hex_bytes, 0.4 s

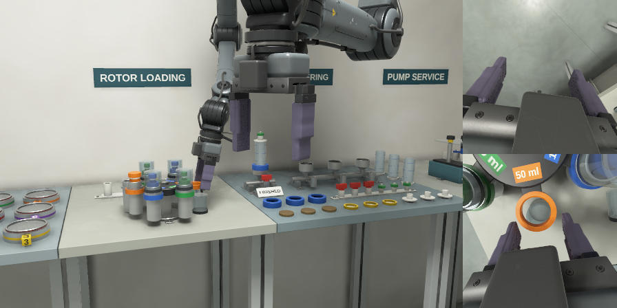R -87 303 1215, -20 98 -6, -30 0 95, 63. L 52 93 576, 0 100 0, -72 0 69, 94. Base. Camera 394, 0 18 98, 100 0 0

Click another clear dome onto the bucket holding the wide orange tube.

7EF807896800800800550800800800800800800000800800800
